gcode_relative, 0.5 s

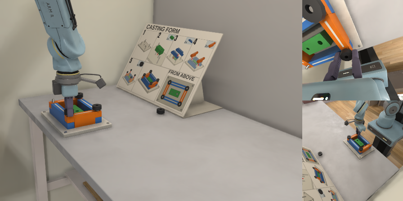R 402 -21 68, 0 0 -100, -22 -97 0, 28. Camera 87 -837 390, 57 76 -31, 81 -59 4

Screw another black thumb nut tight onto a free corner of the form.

G91 G1 X-8.3 Y6.7 Z-0.1 A0.0 B0.0 C-51.0 S0.0
